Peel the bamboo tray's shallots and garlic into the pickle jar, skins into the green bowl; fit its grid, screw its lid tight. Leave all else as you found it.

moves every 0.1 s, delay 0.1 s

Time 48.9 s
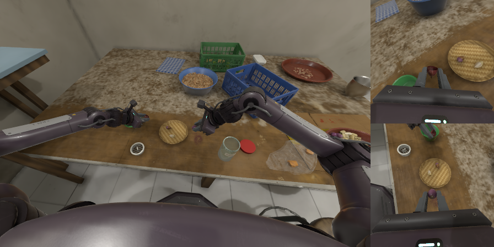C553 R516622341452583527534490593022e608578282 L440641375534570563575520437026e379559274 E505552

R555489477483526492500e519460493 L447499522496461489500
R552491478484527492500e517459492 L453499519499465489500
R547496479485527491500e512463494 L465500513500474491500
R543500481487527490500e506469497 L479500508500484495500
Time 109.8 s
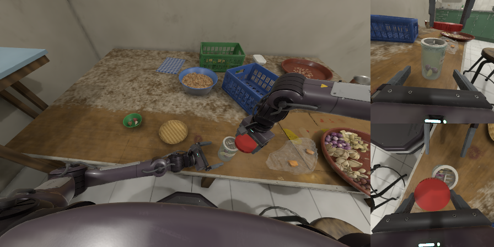C553 R568623320500600500451500587087e619530272 L541646319590527533534500406110e408606276 E505552

hold
R497500501500498500500 L504503501
R493501503500496500500 L509508503
R488501505500494500500 L514512504
R485501506500492500500 L517515505
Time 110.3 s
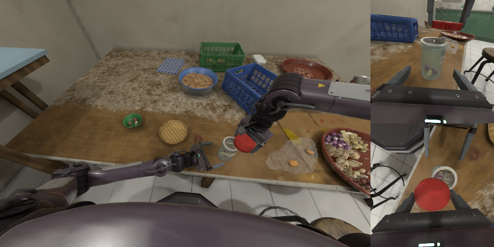C553 R567624321500600500448500586087e618530274 L543648320590527533534500406110e410607276 E505552

R485501506500492500500 L519513506
R485501506501492500500 L519510507
R486503506501492500500 L517507506
R489505504500494500500 L515505505
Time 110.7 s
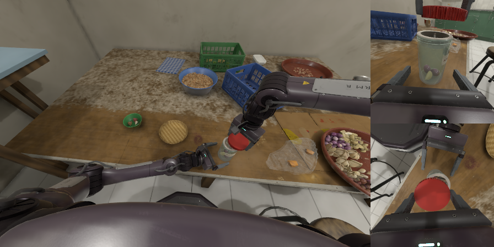C553 R559625324500600500437500578087e612529280 L552654323590527533534500406110e421612278 E505552

R493506502500497500500 L516503506
R497506501 L516501505
R499506500 L512500504
R499505499 L508501503
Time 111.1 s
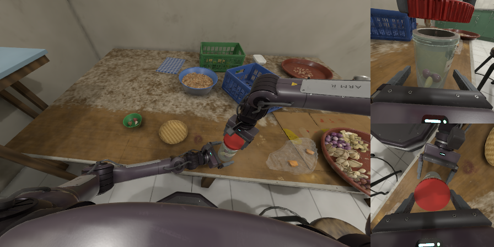C553 R557627325500600500434500575087e610530282 L558656325590527533534500406110e427613280 E505552

L504500501
R500500500
hold
hold
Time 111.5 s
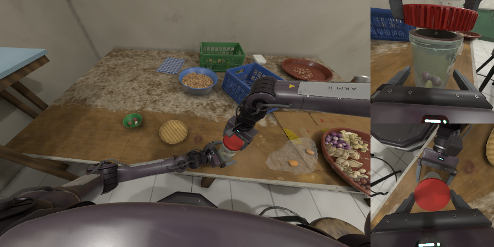C553 R557629325500600500434500575087e610531283 L561656326590527533534500406110e429613281 E505552

hold
hold
L499499500
hold
L499499500
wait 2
L499499500500500500460
L499499500500500500460
L500499500500500500460
hold
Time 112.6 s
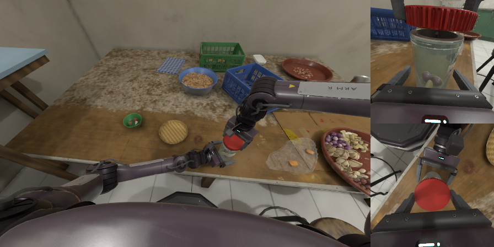C553 R557629325500600500434500575087e610531283 L560656326590528533534500406108e429613281 E505552

L500499499500500500460
L499499499500500500460
L499499499500500500490
L499499499500500500490
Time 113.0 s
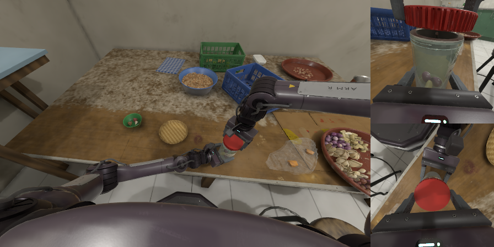C553 R557629325500600500434500575087e610531283 L560656326590528533534500406078e429613281 E505552

L499499499500500500490
hold
hold
R499501499
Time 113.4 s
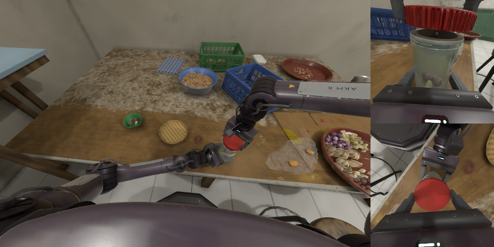C553 R557629325500600500434500575087e610531283 L560656326590528533534500406078e429613281 E505552

R499503499
R499505499 L500499500
R500506500
R500507500
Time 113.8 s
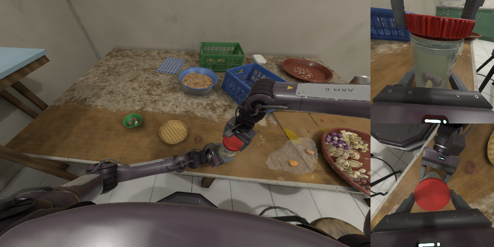C553 R557631325500600500434500575087e610532283 L560656326590528533534500406078e429613281 E505552

R500508499
R500507499
R500504499500502500500
R500502499500515500500
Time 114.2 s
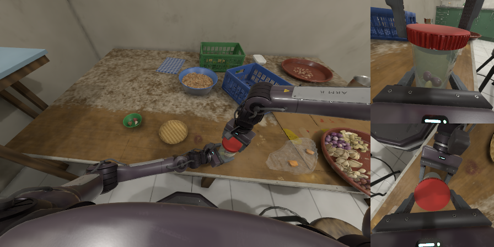C553 R557634325500600500434500575087e610533284 L560656326590528533534500406078e429613281 E505552

R500502499500531500500e499504502
R500502499500542500500
R500502499500549500500
R500502499500552500500
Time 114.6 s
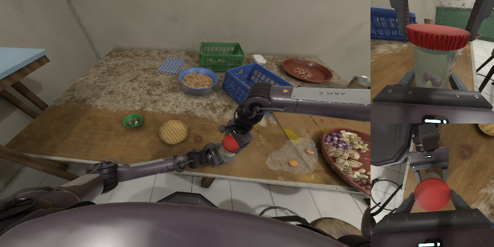C553 R557634325500600500478500597087e610534284 L560656327590528533534500406078e429613281 E505552

R500502499500553501500
R500502499500553501500e501507500
R500502499500553500500
R500502499500553500500
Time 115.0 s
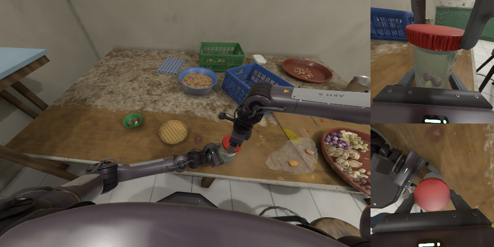C553 R557634325500600500554500584087e611538284 L560656327590528533534500406078e429613281 E505552

R500501499501553500500e502503499
R500501499501553500500e498498501
R500501500501552500500
R500501500501552500500e501503500
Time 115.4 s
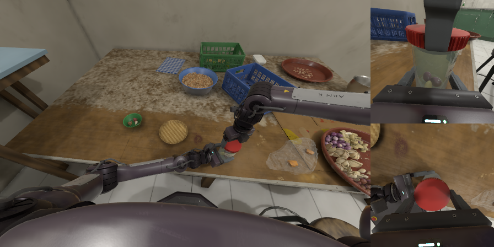C553 R557634325500600500598500520087e612538284 L560656326590527533534500406078e429613281 E505552

R500501499501553500500e498497501
R500501499501553500500
R500501499501553499500
R500501500500552499500e499500502
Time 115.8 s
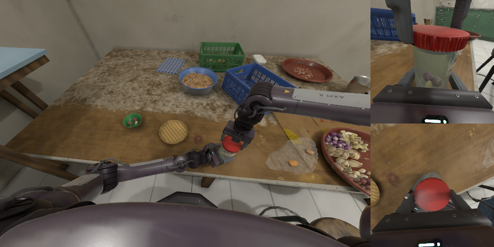C553 R557634325499600500583500444087e612539284 L560656326590527533534500406078e429613281 E505552

R500500500500553500500e497495502
R500500499501553499500
R500500499500552499500
R500500499500551499500e498498502
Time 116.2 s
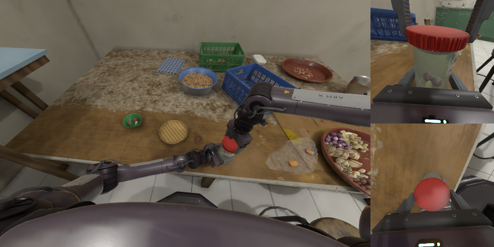C553 R557634325499600500517500402087e612539284 L560656326590527533534500406078e429613281 E505552

R500500499500552499500e497494502
R500500499500552499500
R500500499500552499500e497500503
R500499499500552499500e498496502
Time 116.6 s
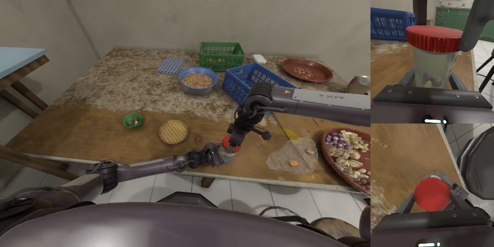C553 R557634325499600500442500419087e612539283 L560656326590527533534500406078e429613281 E505552

R500499499500552499500
R500499499500552499500e499505502
R500499499500551499500
R499499499500546499500
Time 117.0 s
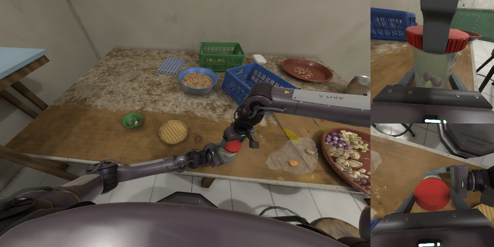C553 R557634325500600500401500484087e612540283 L560656326590527533534500406078e429613281 E505552

R500499499500537500500
R500499499499521500500
hold
R499499499500501499500
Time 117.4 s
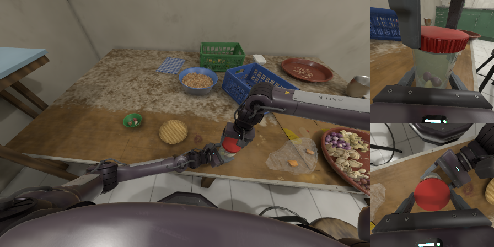C553 R557634325499600500404499529087e613543283 L560656326590528533534500406078e429613281 E505552

hold
hold
R500499499499500500515
hold
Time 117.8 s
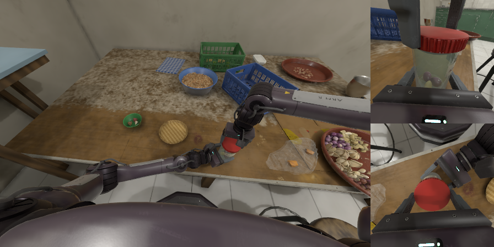C553 R557634325499600500404499529087e613543283 L560656326590528533534500406078e429613281 E505552

hold
hold
hold
hold
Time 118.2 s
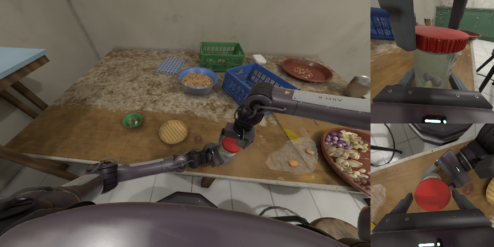C553 R557634325499600500404500529102e613543283 L560656326590528533534500406078e429613281 E505552

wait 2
R499499500501498500500
R499499500501485500500e498494501
R500499499500470500500
R500499499500458499500
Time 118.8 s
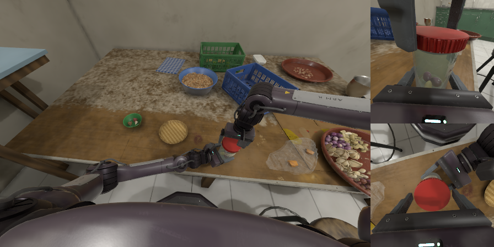C553 R557634325499600500402499519102e613541283 L560656326590528533534500406078e429613281 E505552

R499499500500451500500
R499499500500449500500e497493502
R500499499500449500500
R499499499500454500500
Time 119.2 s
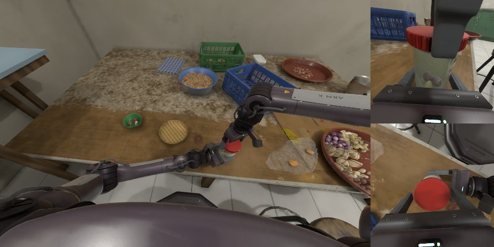C553 R557634325500600500413499451102e612539284 L560656326590528533534500406078e429613281 E505552

R499499499500463500500e495494503
R500499500501479500500
hold
hold
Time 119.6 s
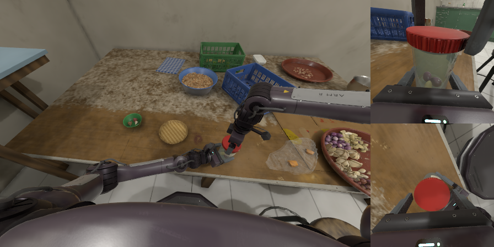C553 R557634325499600500451500413102e611536284 L560656326590528533534500406078e429613281 E505552

R499499499
R499499499500500499500
hold
R499499500500500500460
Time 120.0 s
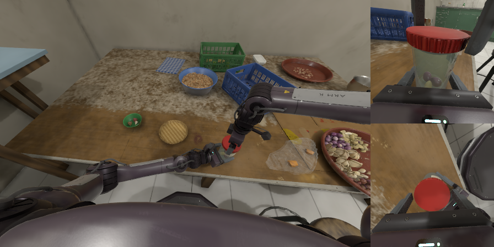C553 R557634325500600500451500413102e611536284 L560656326590528533534500406078e429613281 E505552

R500499500500500500460
R500500499500500500460
R499500499500500500460
R499499499500500500460
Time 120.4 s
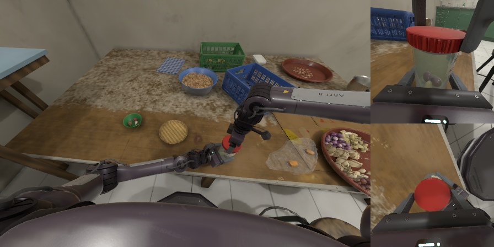C553 R557634325500600500451500413088e611536284 L560656326590528533534500406078e429613281 E505552

R499499499500500500490
R499499499500500500490
R499499499500500500490
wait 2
R499500499
hold
R500501499500508500500
R500501499500520500500
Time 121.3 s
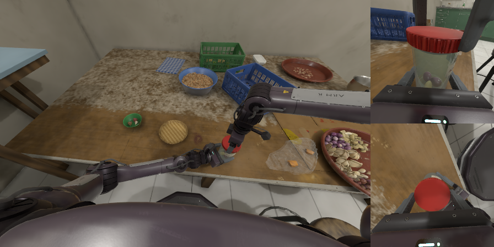C553 R557634325500600500450500413087e611537284 L560656326590527533534500406078e429613281 E505552

R500501499500532500500
R500501500500541500500e502506500
R500501500500542500500
R500501499500537500500
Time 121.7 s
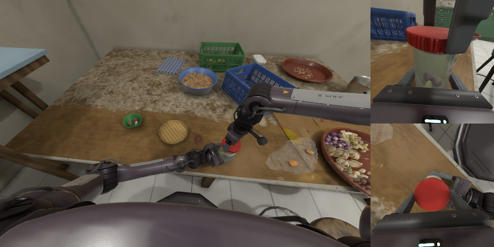C553 R557634325500600500419500442087e612539284 L560656326590528533534500406078e429613281 E505552

R500501499500526500500
R500501500500515501500
hold
R500501500500508500500
